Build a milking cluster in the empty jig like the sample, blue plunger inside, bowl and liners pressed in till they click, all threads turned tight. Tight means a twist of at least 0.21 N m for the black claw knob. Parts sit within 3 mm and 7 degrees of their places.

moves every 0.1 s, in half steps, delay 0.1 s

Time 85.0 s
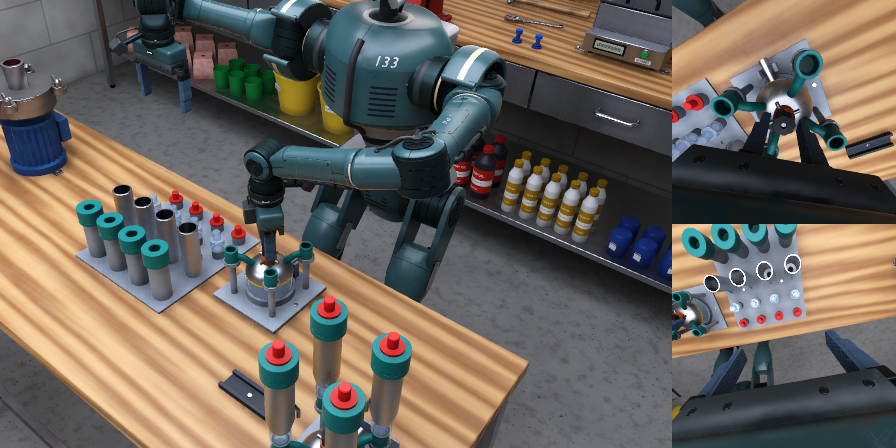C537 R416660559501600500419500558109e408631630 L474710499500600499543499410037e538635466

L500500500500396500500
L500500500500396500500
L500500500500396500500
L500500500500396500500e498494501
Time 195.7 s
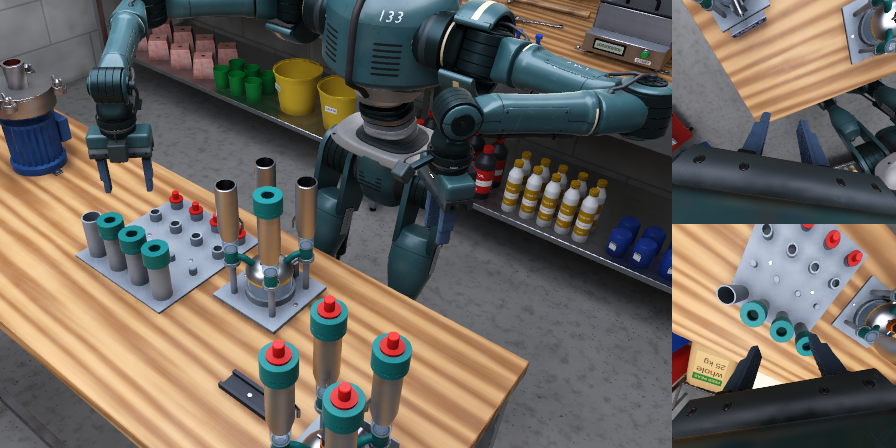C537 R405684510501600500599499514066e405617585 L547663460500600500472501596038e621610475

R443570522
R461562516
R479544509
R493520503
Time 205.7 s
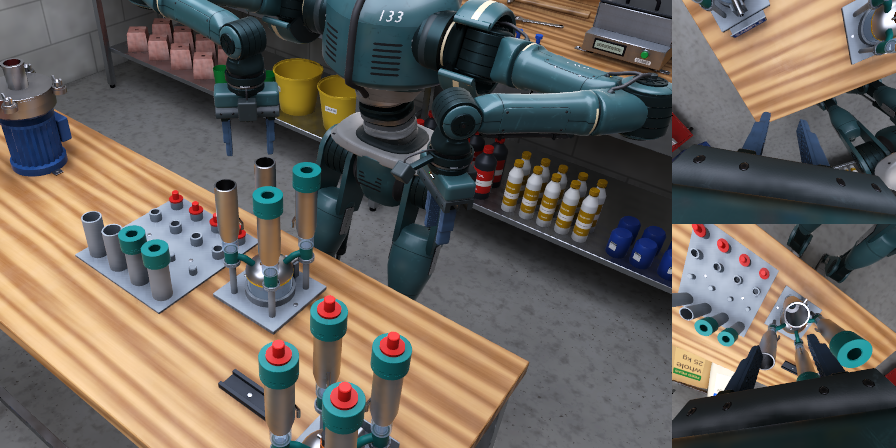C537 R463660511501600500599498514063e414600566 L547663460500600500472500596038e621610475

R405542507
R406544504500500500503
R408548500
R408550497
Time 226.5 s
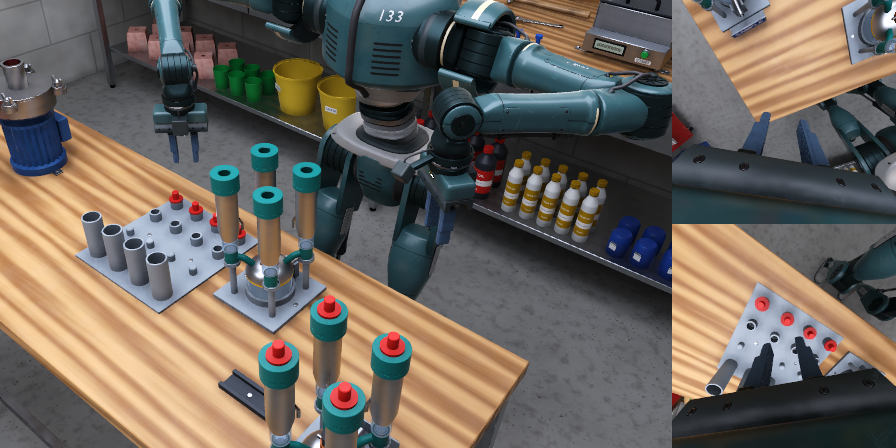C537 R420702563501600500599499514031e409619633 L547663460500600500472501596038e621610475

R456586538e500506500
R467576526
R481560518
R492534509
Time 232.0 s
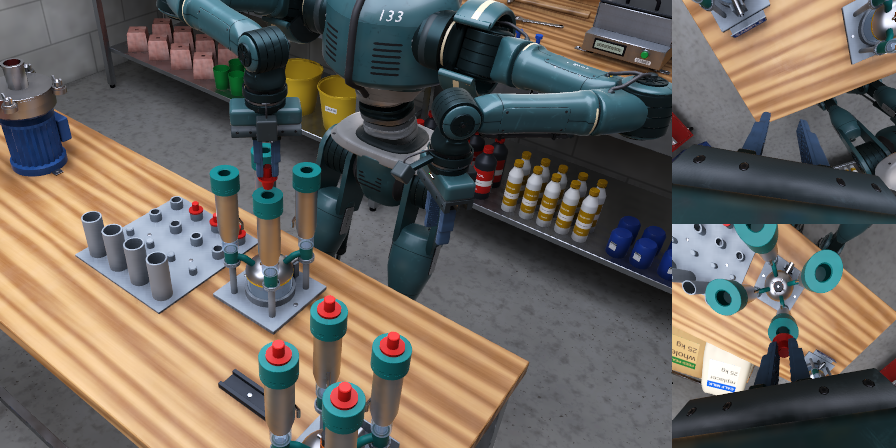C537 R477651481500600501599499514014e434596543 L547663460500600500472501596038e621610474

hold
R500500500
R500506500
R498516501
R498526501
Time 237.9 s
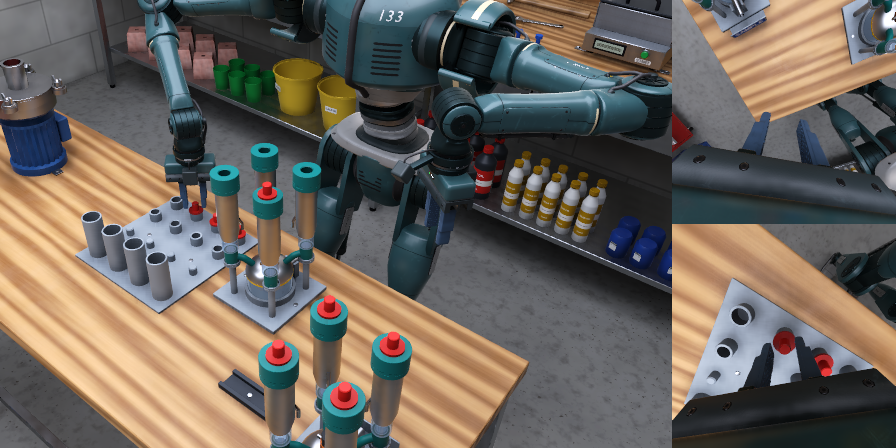C537 R425730561500600500599500513030e405628617 L547663460500600500472501596038e621610475

hold
R500498500500500500469
hold
R500500500
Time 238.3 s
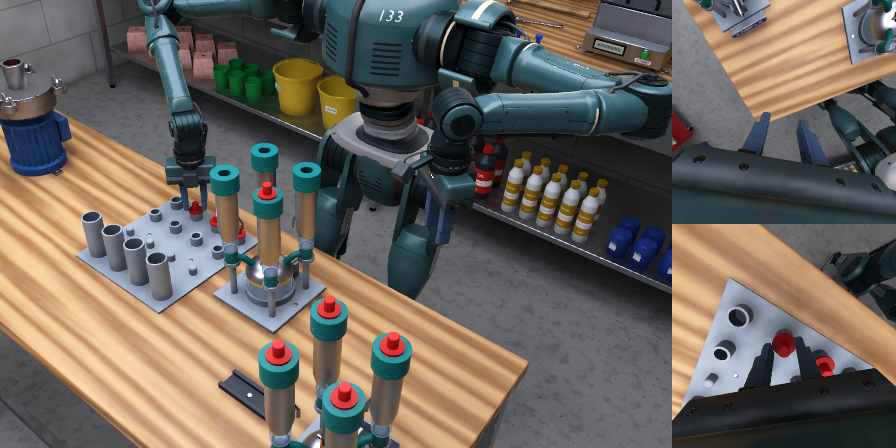C537 R425730561500600500599500513021e405628617 L547663460500600500472501596038e621610475

hold
hold
hold
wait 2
R500476500
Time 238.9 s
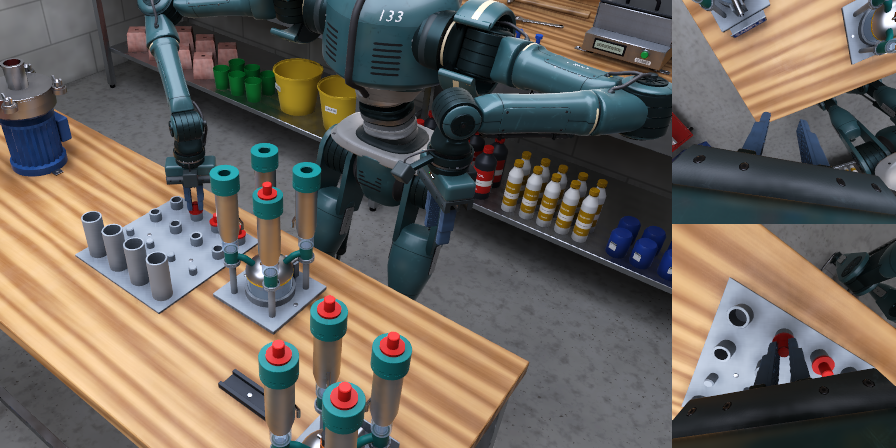C537 R425730561500600500599500513014e405628617 L547663460500600500472501596038e621610475

R503450500
R514426499
R527412499
R544412498e501470520
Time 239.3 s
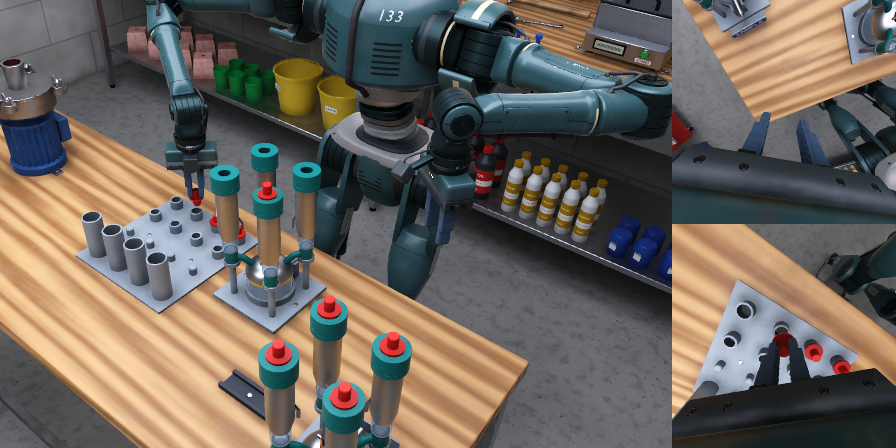C537 R427717561500600500599500513014e405624621 L547663460500600500472501596038e621610475

R557418495
R565424491
R568428486
R571430479
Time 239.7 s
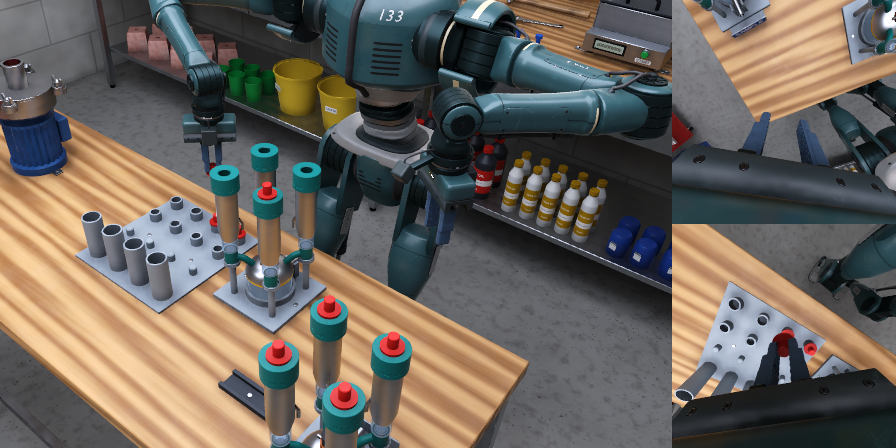C537 R442697559500600500599500513014e405619621 L547663460500600500472501596038e621610475

R572432475
R571436471e491474418 Le500500500
R569438465
R568438461
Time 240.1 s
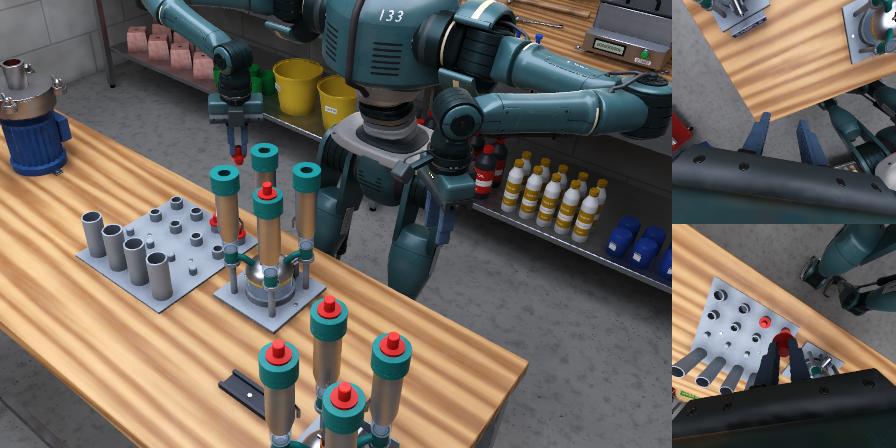C537 R457683553500600500599500513014e403614603 L547663460500600499472501596038e621610474

R570438459
R568440453
R563442447e528458401
R559444442e534458408
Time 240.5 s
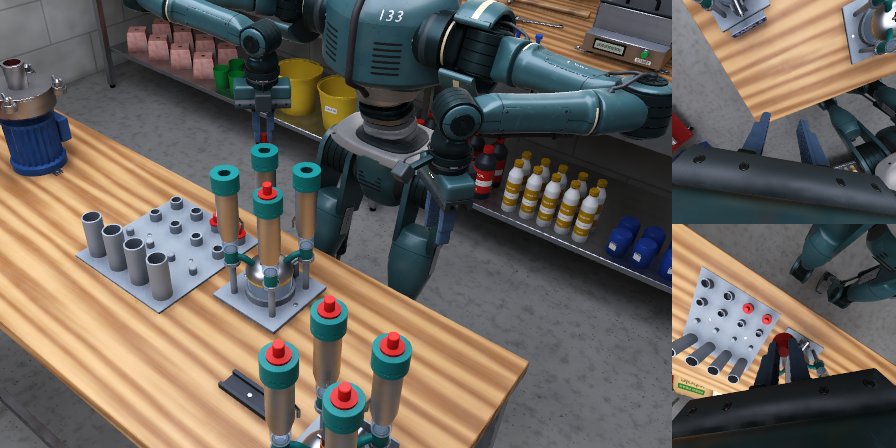C537 R470671544500600501599500514014e405608585 L547663460500600499472501596038e621610474

R557444437e539458417
R553446432
R549450427
R543452422
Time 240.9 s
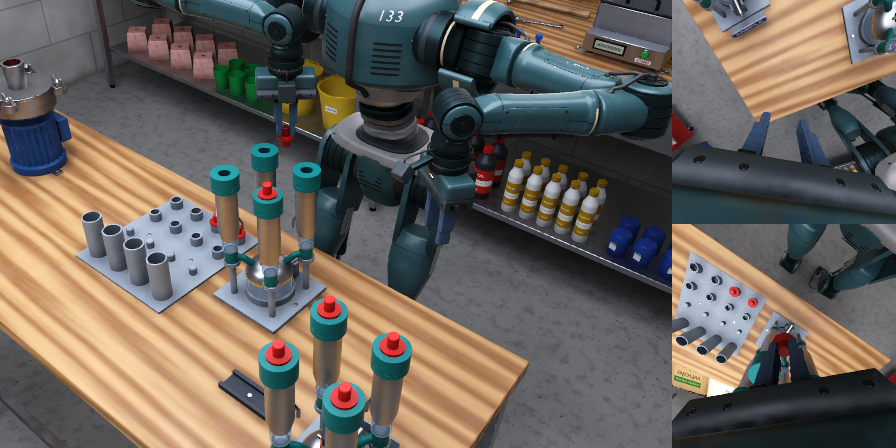C537 R483659530500600501599500513014e414599566 L547663460500600499472501596038e621610474

R539456417
R534462414
R528472413
R519492428
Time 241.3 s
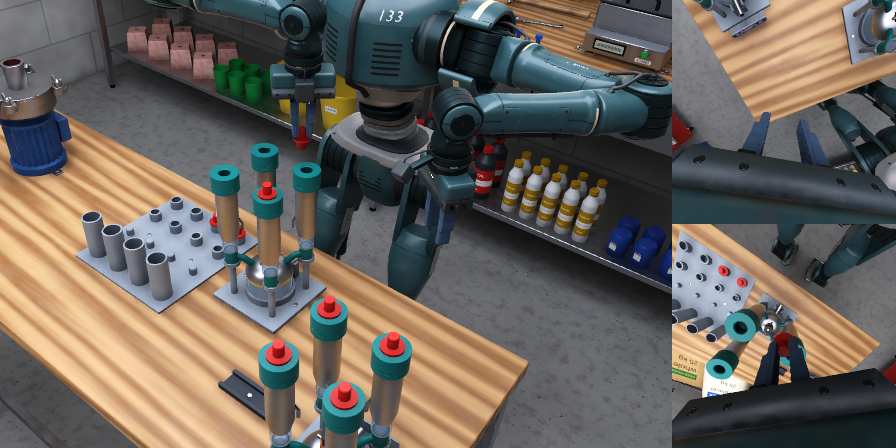C537 R491650512500600501599500513014e425595552 L547663460500600499472501596038e621610475

R509510447
R502512473
hold
hold
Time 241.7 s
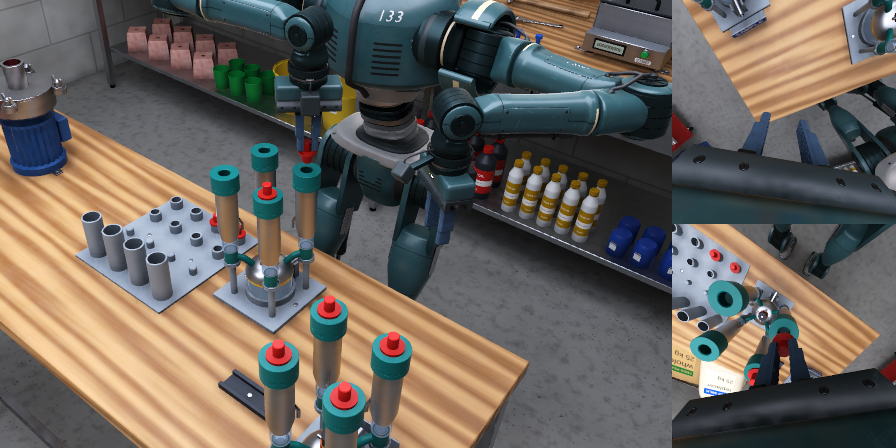C537 R493650502500600501599500514014e431596546 L547663459500600500472501596038e621610474

R500500500
R500502500
R500512500
R498524501
R498528501
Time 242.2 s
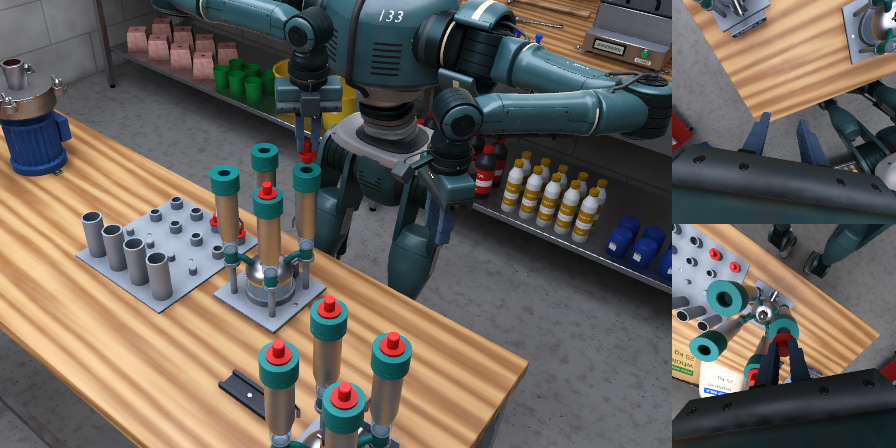C537 R493652502500600500599500514014e431597546 L547663460500600500472501596038e621610475

R500530500
R500528500
R501528502
R500526500
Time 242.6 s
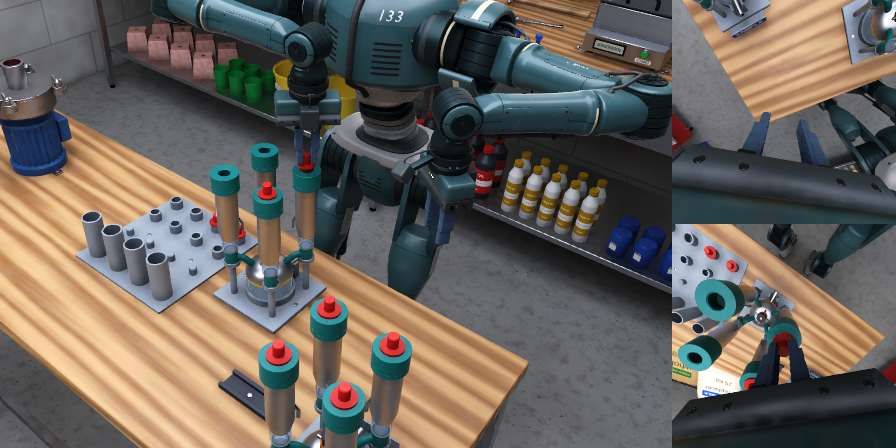C537 R493658502500600500599500514014e431599545 L547663460500600500472501596038e621610475

R500522500
R500522500
R500518500
R497510500
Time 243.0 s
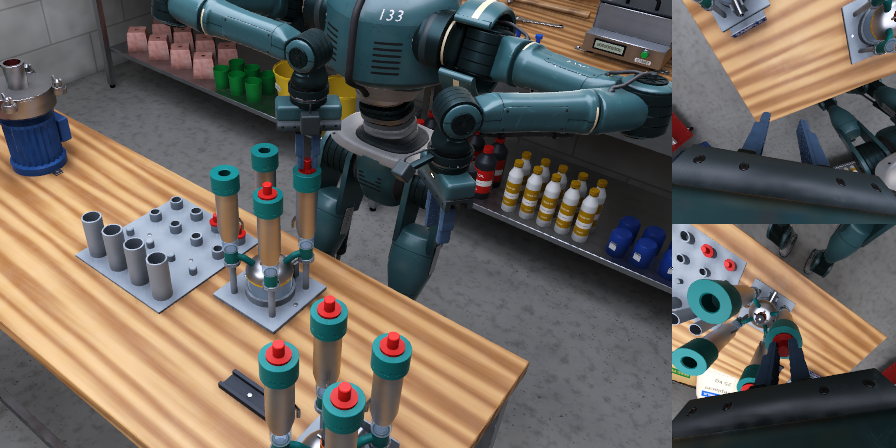C537 R493660502500600500599500514014e431600545 L547663460500600499472501596038e621610475

R497502500
R500500500
R500500500
hold
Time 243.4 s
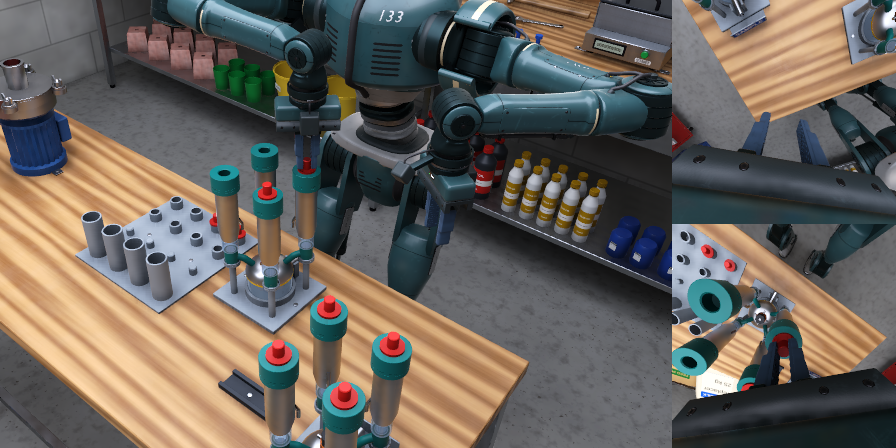C537 R493660502500600500599500514014e431600545 L547663460500600500472501596038e621610475

hold
R500500500500500500512
hold
hold
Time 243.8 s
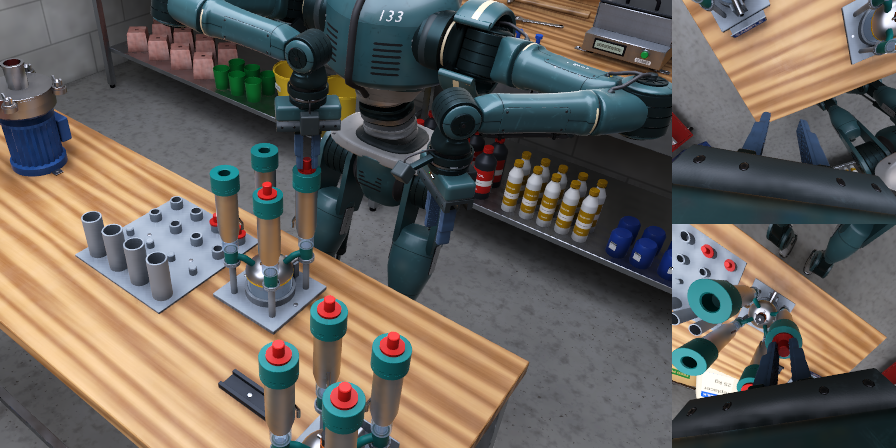C537 R493660502500600500599500514020e431600545 L547663460500600500472501596038e621610475

hold
R500488500
R500466503
R498460520
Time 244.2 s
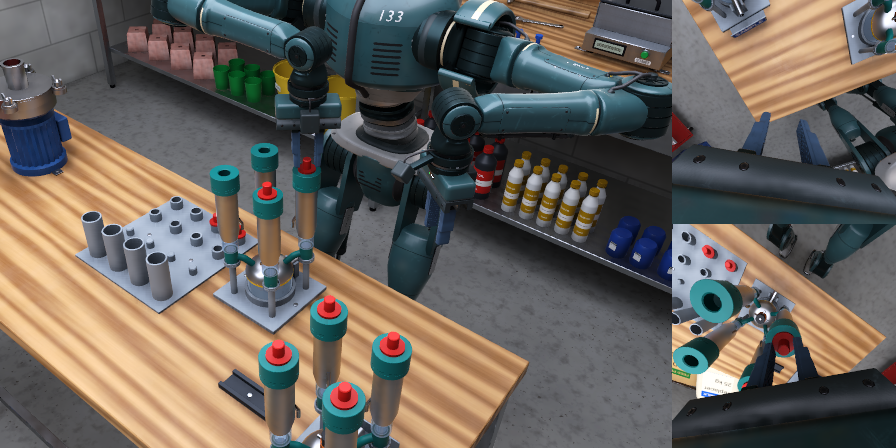C537 R493656503500600500599500514026e431599546 L547663459500600500472501596038e621610475

R496478547
R491502572
R480526587
R471544592e453510550
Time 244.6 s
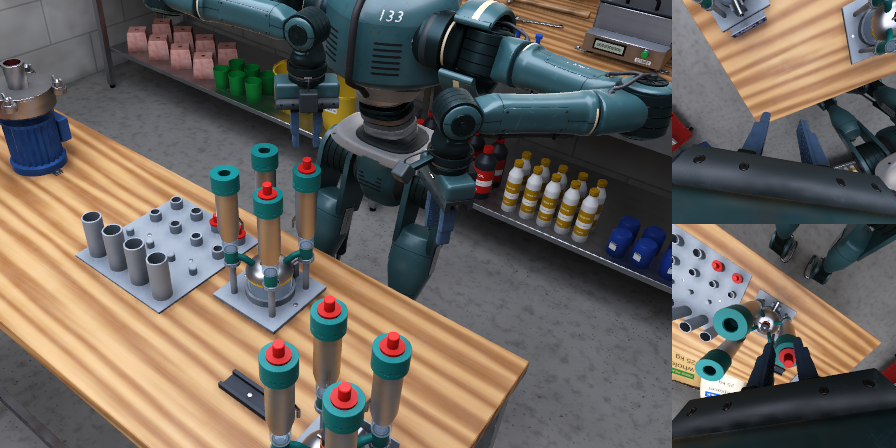C537 R491656517500600500599500514026e424598553 L547663460500600500472500596038e621610475

R463552588
R457556581502500499503
R449562574
R442566565
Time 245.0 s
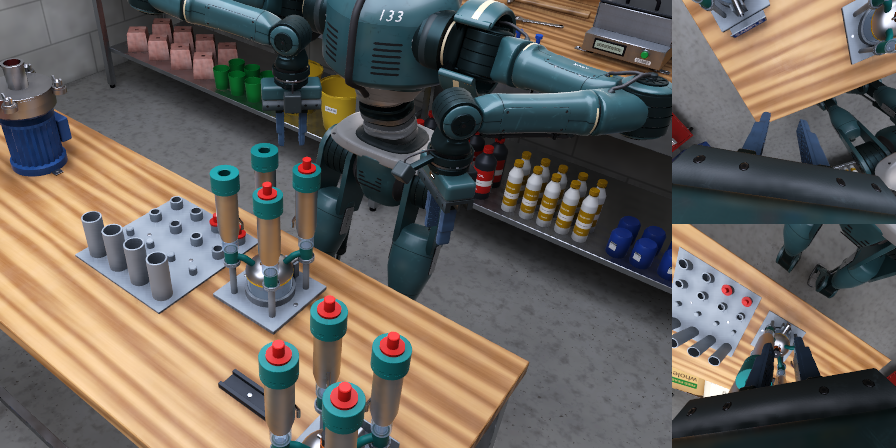C537 R481668535501600500599499513029e413603567 L547663460500600500472500596038e621610475

R438568557
R434570548500500500503
R430572541
R427574533e482530589
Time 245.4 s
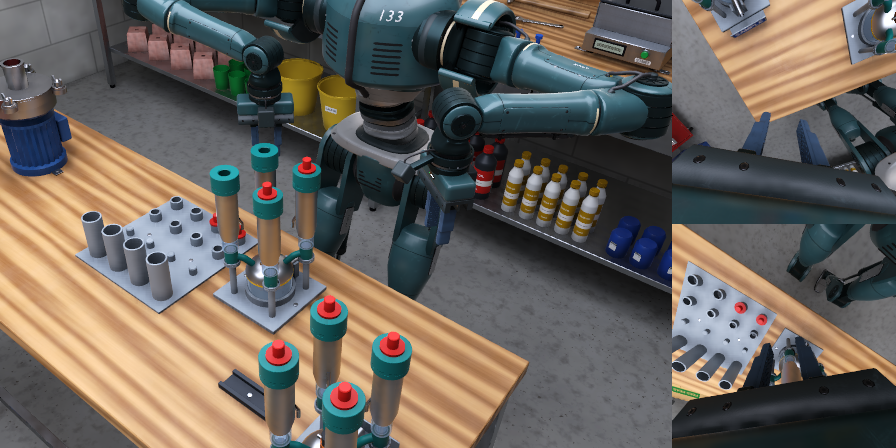C537 R467684546501600500599499513032e404614587 L547663460500600500472500596038e621610475

R426574526
R427576518
R428580512
R431584507
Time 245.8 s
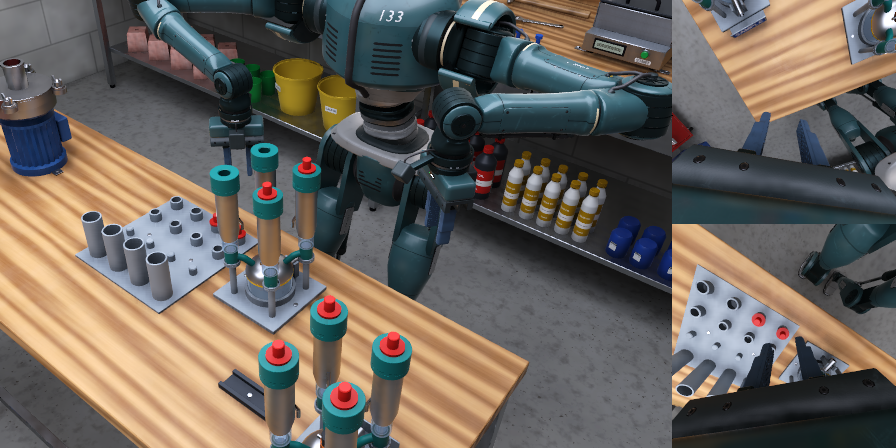C537 R450701550501600500599499513032e403620603 L547663460500600500472501596038e621610475

R437588502
R450584499
R470574498e502520486
R486552498e502516486
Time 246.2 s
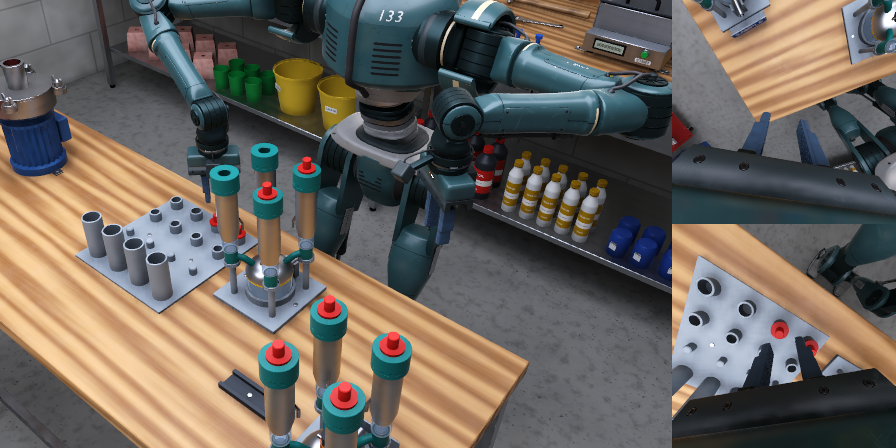C537 R440718550501600500599499513032e403625605 L547663460500600500472501596038e621610475

R494522499e502510493
hold
hold
hold
R500514500
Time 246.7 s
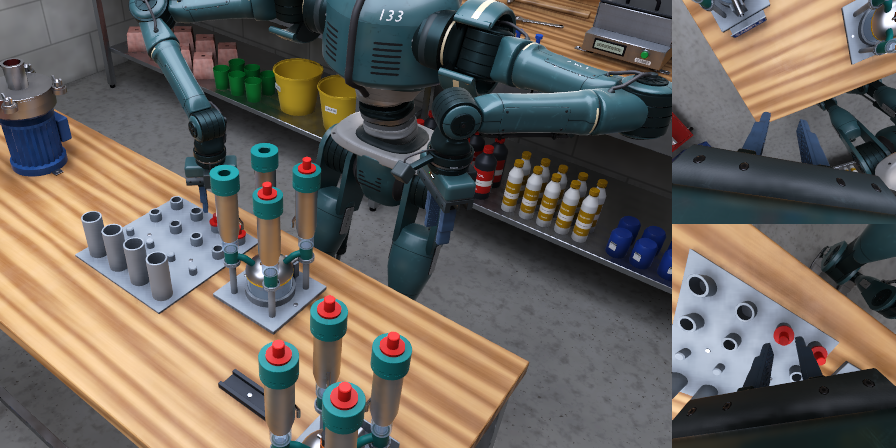C537 R439722550501600500599499513032e403627603 L547663460500600500472501596038e621610475

R500528500
R501534502
R500532500
R500520500
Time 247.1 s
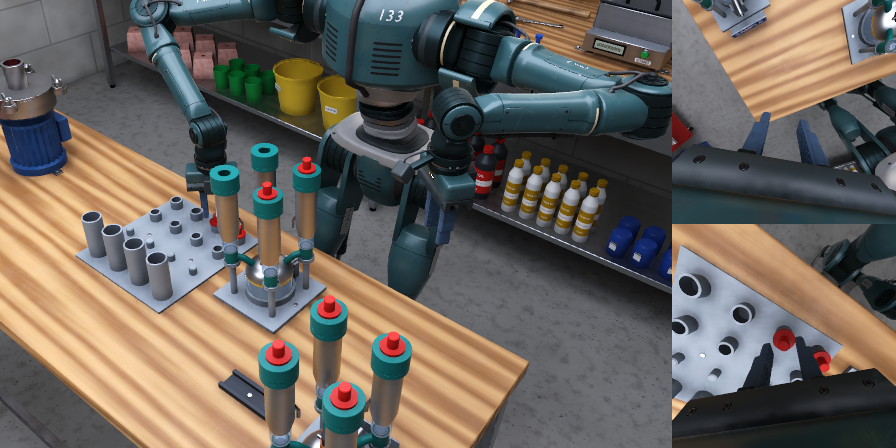C537 R439727550501600500599499513032e404629602 L547663460500600500472501596038e621610475

hold
hold
R500498500500500503468
hold
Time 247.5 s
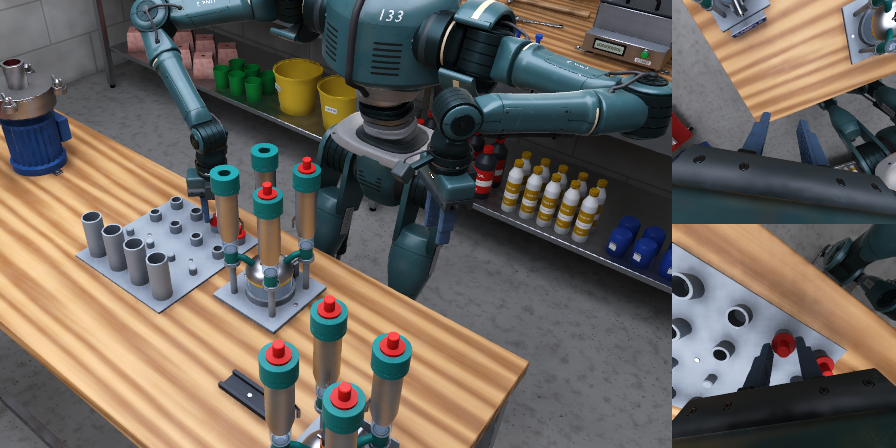C537 R439730550501600500599499513030e404631601 L547663460500600500472501596038e621610475

R500500500500500500500
hold
hold
hold
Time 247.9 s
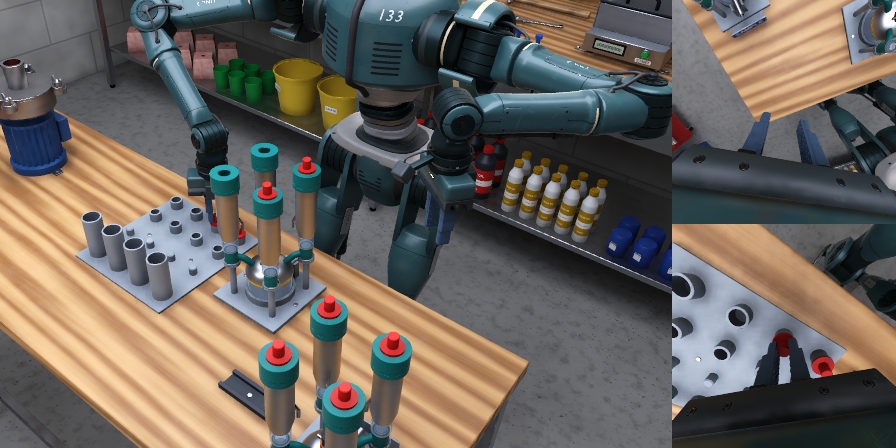C537 R439730550500600500599500513014e404631601 L547663460500600500472501596038e621610475

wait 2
R500474500
R502444499
R502418496e493458521
R504402492e495454519
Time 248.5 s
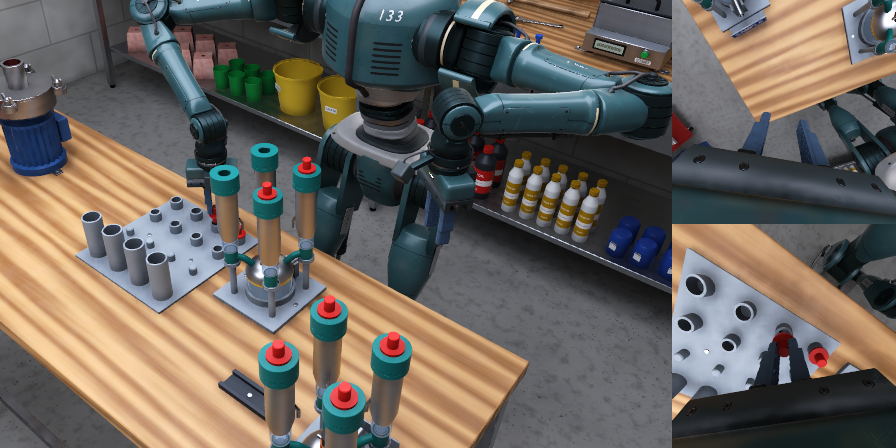C537 R439721550500600500599500513014e404628603 L547663460500600500472501596038e621610475

R506396482e496454511
R508396475e497456500
R511400468e498460488 Le500500500
R511402463e499462480
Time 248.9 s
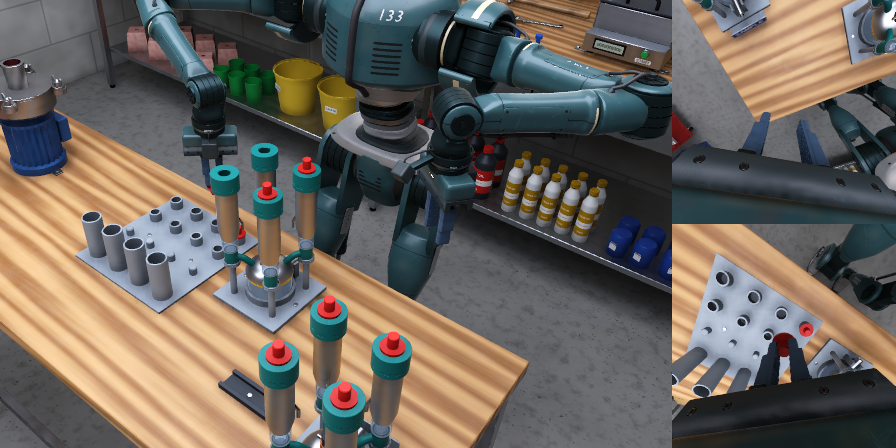C537 R441699546500600500599500513014e403618606 L547663460500600500472501596038e621610475

R513404456e502462465
R517406451e503460456
R517412445e507456448
R518416439
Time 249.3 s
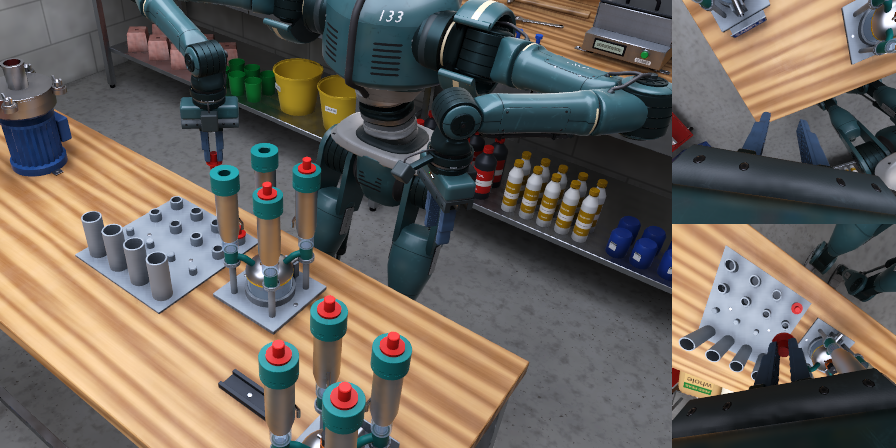C537 R444675534500600500599500513014e403607596 L547663460500600499472501596038e621610474

R520418435
R523422430
R524430424
R525436419
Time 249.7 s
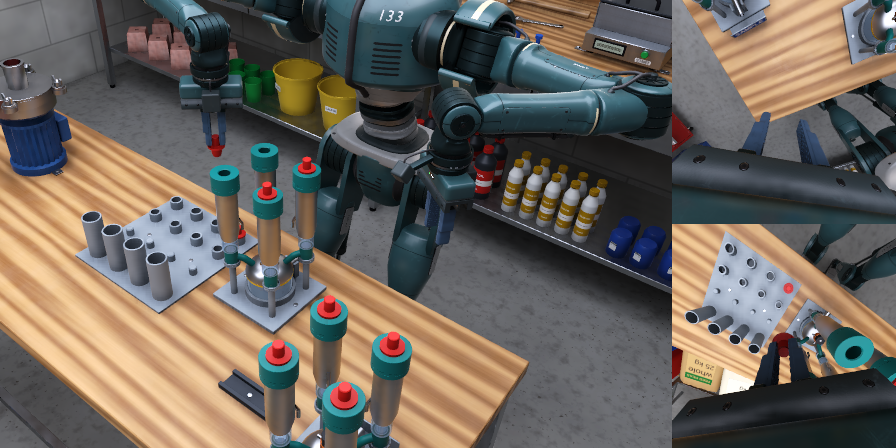C537 R449660521500600500599500513014e406600586 L547663460500600499472501596038e621610474

R525446413
R527458412
R522482426e537486437
R517504445e528496455
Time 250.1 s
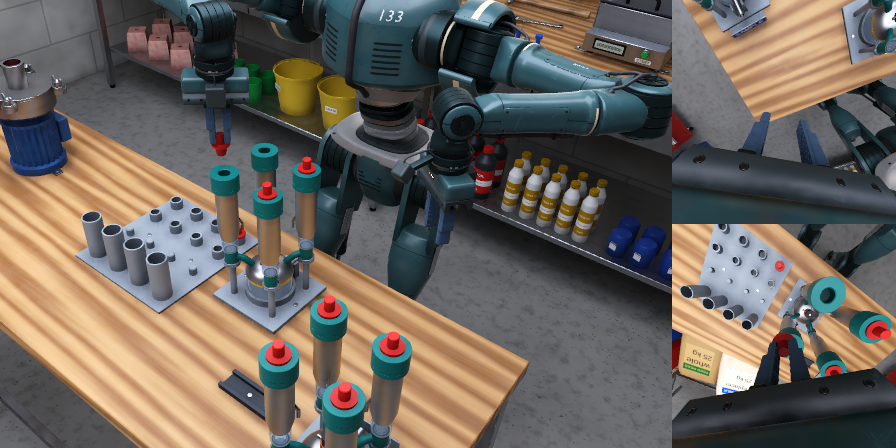C537 R455649501500600501599500513014e416594565 L547663459500600500472501596038e621610474

R509510473
R501506492
hold
R500500500
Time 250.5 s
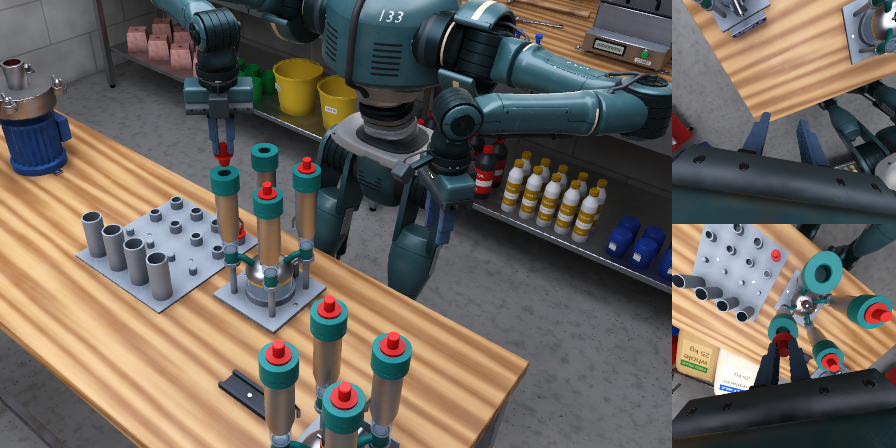C537 R456651497500600500599500513014e418594562 L547663460500600499472501596038e621610474

hold
R498506501
R497514503
R497518503500500497500
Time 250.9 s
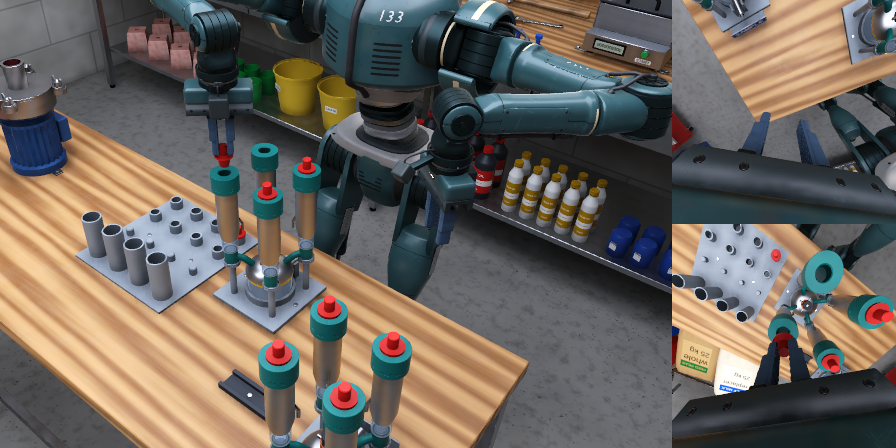C537 R456651497500600500599500513014e418595562 L547663460500600500472501596038e621610475

R497518500
R499518498
R502520499
R503524500
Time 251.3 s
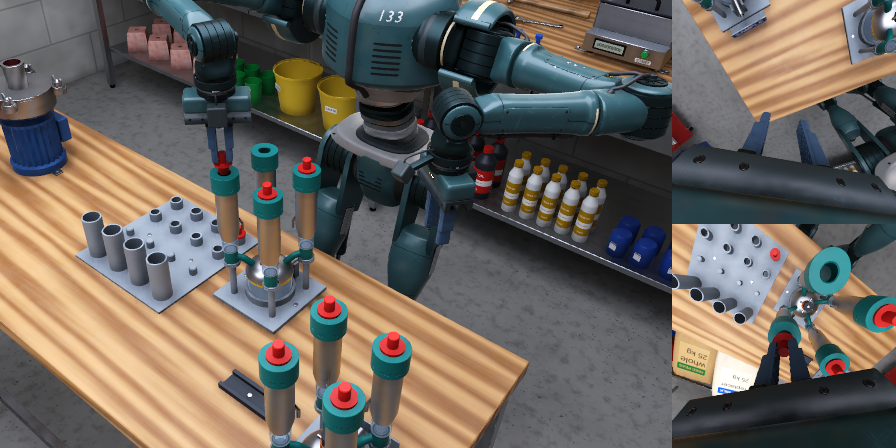C537 R456656497501600500599499513014e417597562 L547663460500600500472501596038e621610475

R500528500
R498528501
R498528501
R498524501
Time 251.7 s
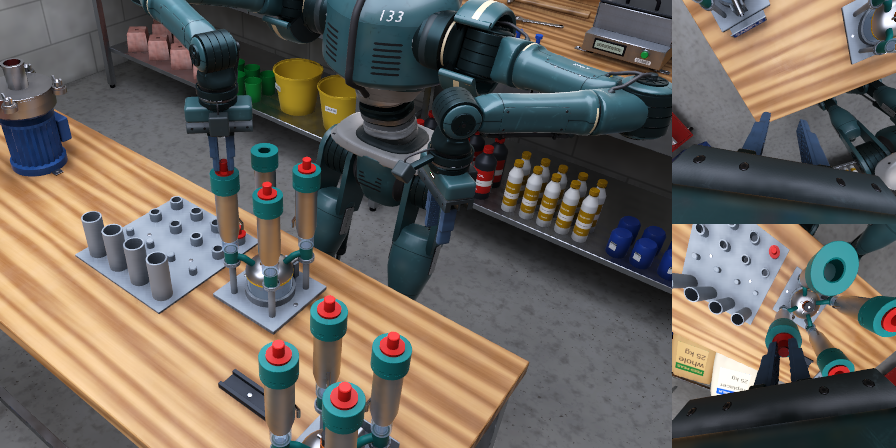C537 R456660497501600499599499513014e416599562 L547663460500600499472501596038e621610475

R498518501
R498510501
R498502501
R498500501
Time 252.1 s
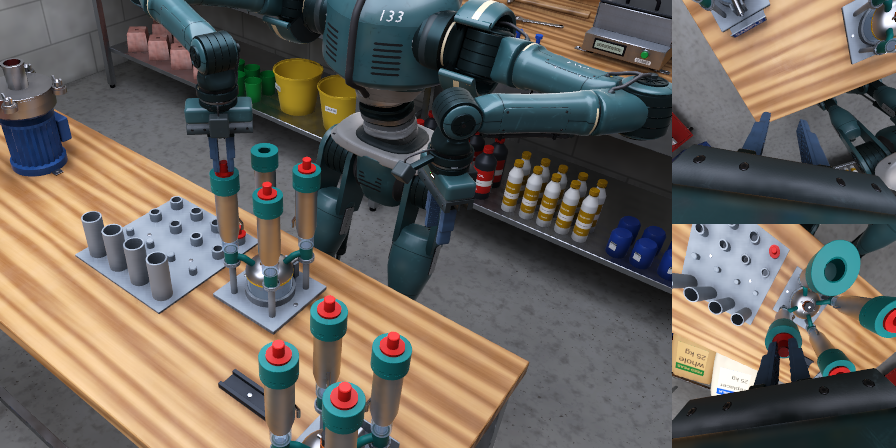C537 R456660497501600500599499513014e416599562 L547663460500600500472501596038e621610475

hold
hold
R500500500501500502512
hold
hold
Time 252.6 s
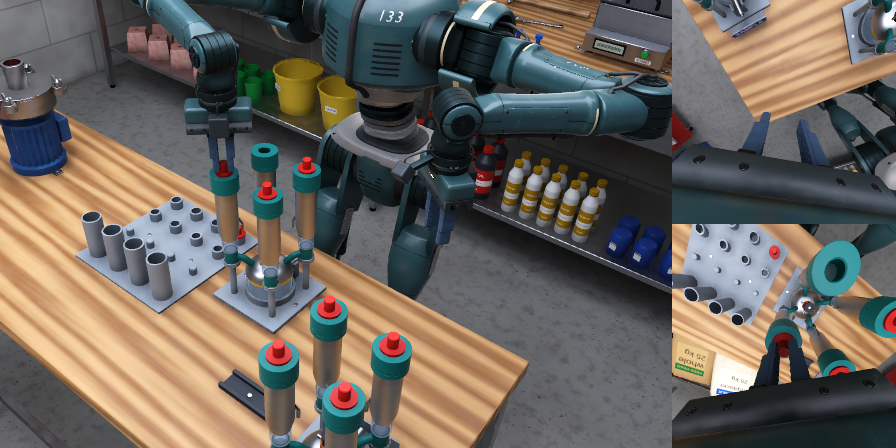C537 R456660497501600500599499513017e416599562 L547663460500600500472501596038e621610475

hold
R500488500
R501468502
R500462516
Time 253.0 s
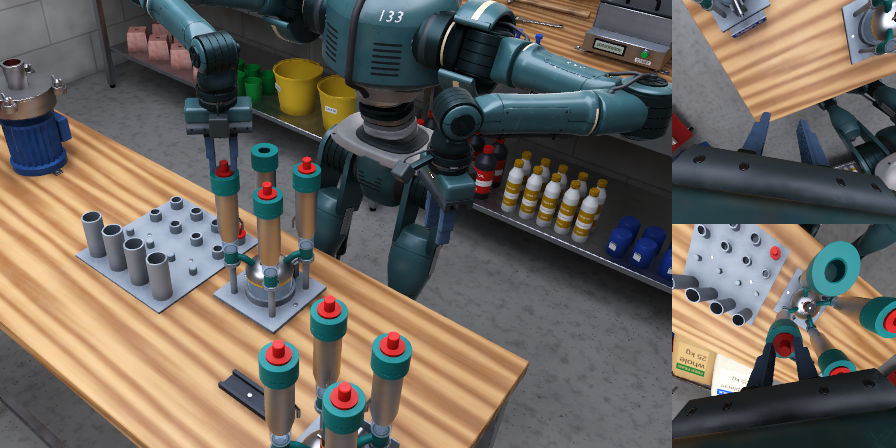C537 R456659497501600500599499513026e417599562 L547663460500600500472501596038e621610475

R497472538
R496492562
R494514582
R494534589e465508572
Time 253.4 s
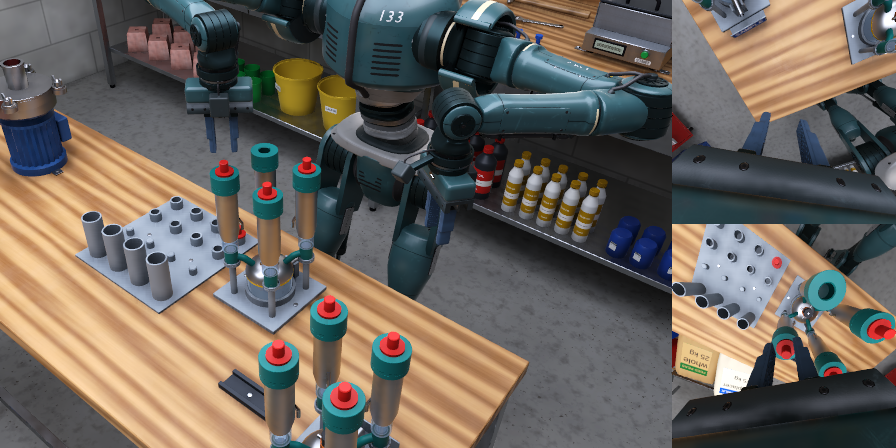C537 R455654507501600500599499513026e412597572 L547663460500600500472500596038e621610475

R496550588
R496562578500500500503
R495572568
R497582557502500499504
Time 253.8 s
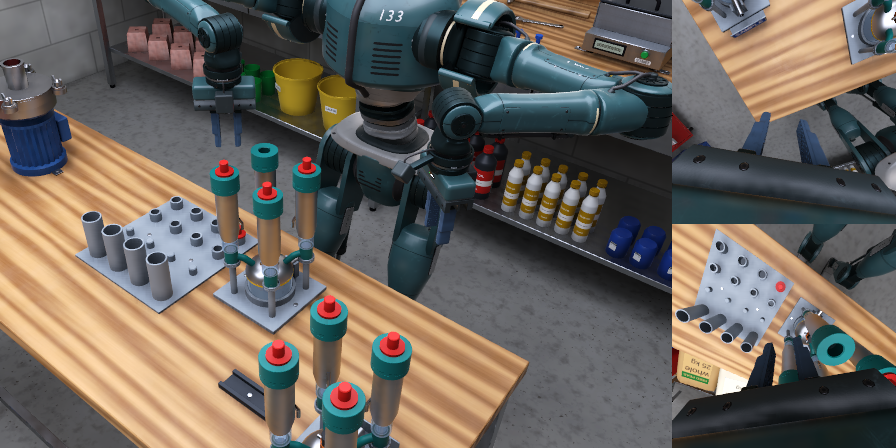C537 R454666525501600500599499513029e406602585 L547663460500600500472501596038e621610475

R498588548
R498592540e494538515
R498596530
R498598522
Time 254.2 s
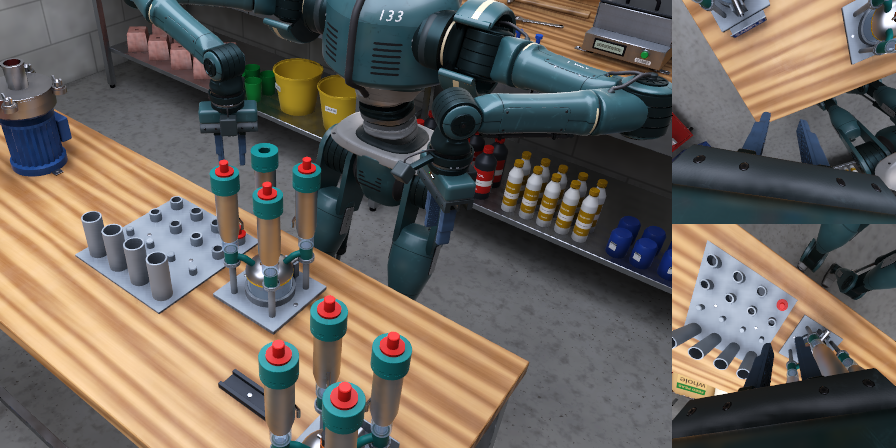C537 R453685535501600500599499513030e404612590 L547663460500600500472501596038e621610475

R499598518
R500598513
R501600507
R499592506e508542481
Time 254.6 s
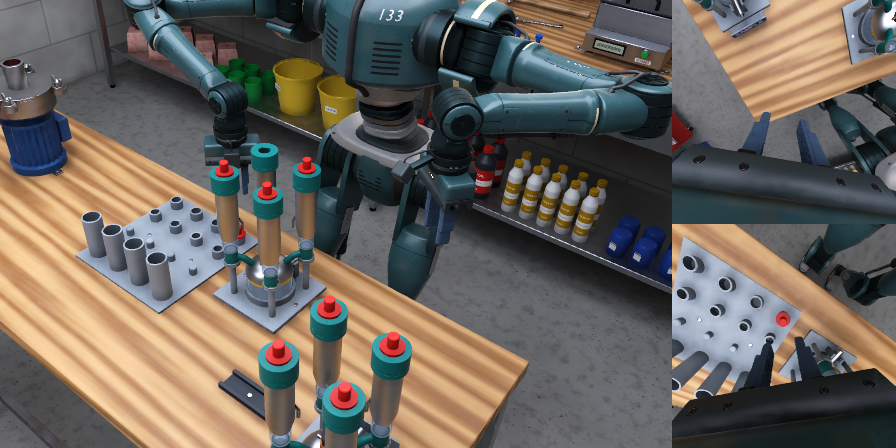C537 R453707539501600500599499513030e404624588 L547663460500600500472501596038e621610475

R500580503
R500554500
R500524500
R500504500
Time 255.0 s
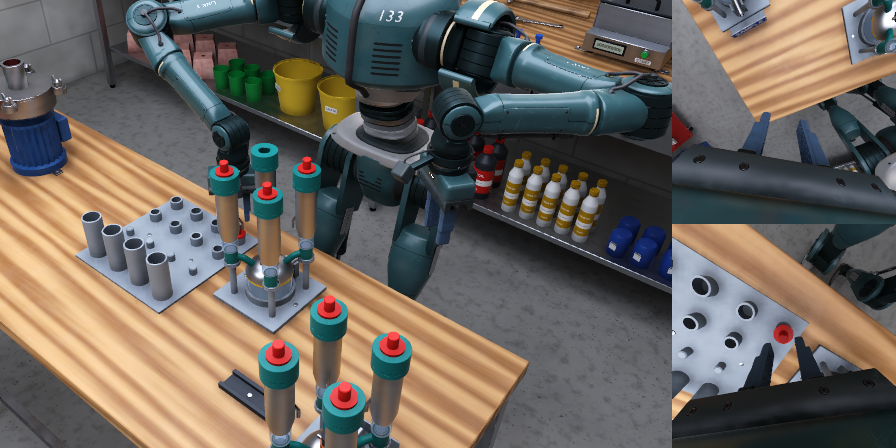C537 R453722540501600500599499513030e406629585 L547663460500600500472501596038e621610475

hold
hold
R498514501
R498528501500500503500
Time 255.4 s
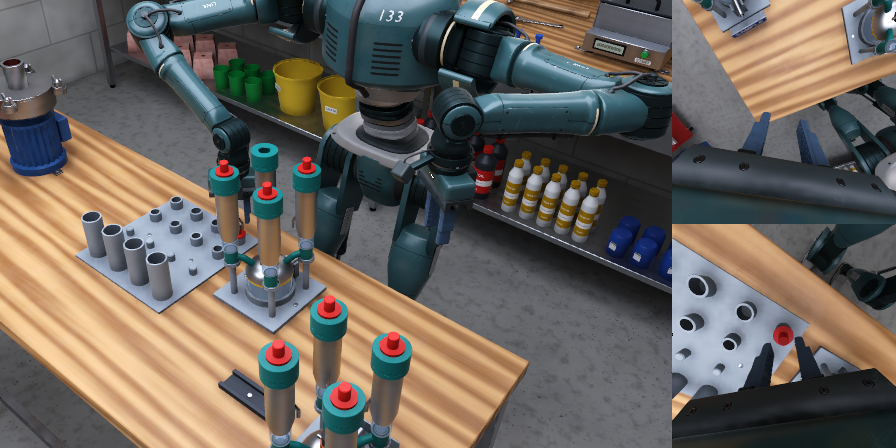C537 R453723540501600500599499513030e406630585 L547663460500600500472501596038e621610475

R501534502
R500532500
R500520500
hold
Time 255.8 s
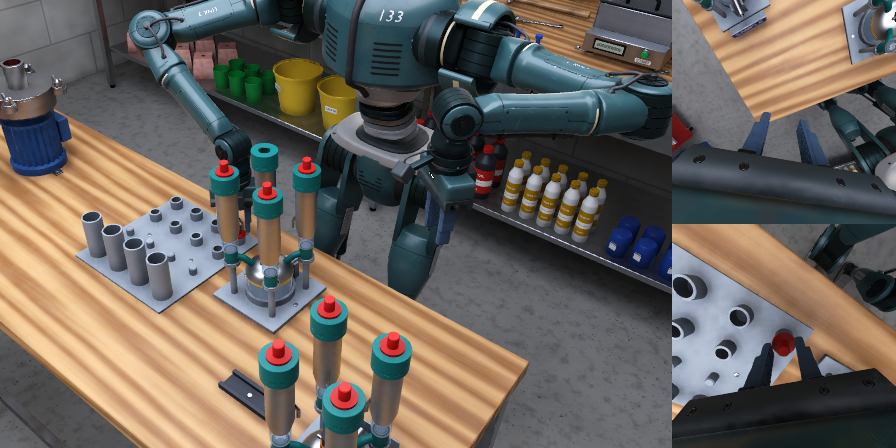C537 R453730540500600500599500513030e407634584 L547663460500600500472501596038e621610475

hold
R500500500500500500469
hold
hold
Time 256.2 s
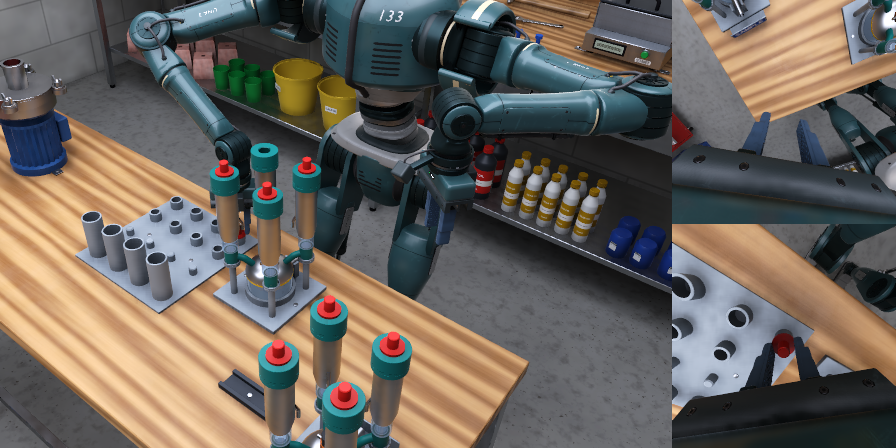C537 R453730540500600500599500513019e407634584 L547663460500600500472501596038e621610475

hold
hold
hold
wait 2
R500474500
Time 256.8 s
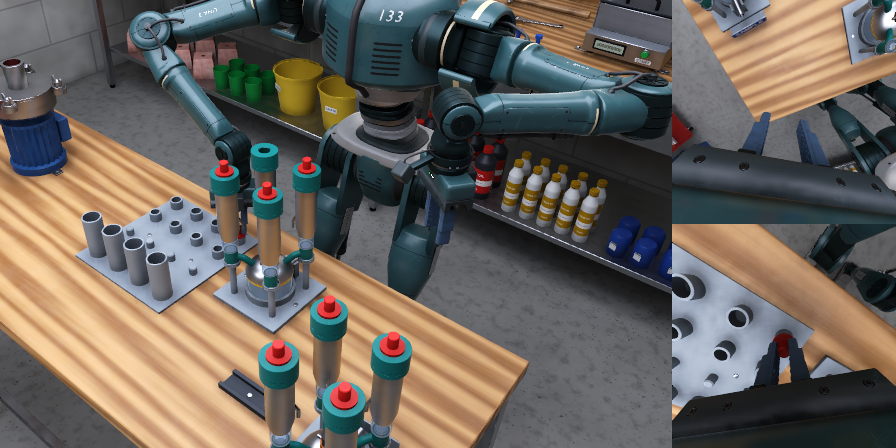C537 R453730540500600500599500513014e407634584 L547663460500600500472501596038e621610475

R500448500
R502424499e489456512
R503408500e488448514
R506398501e491446515
